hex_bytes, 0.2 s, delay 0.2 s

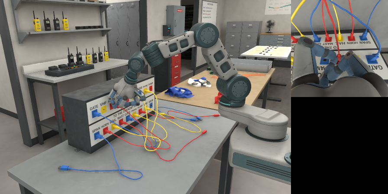R -136 382 1019, -39 87 30, -92 -35 -19, 22, tips 0 -25 127, -23 0 98, 0 16 155, -19 0 156. Base. Camera 571, -1 31 95, 100 2 0

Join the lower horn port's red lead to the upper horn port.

809800801800800800F53800800800800800800800800800800800800800800800
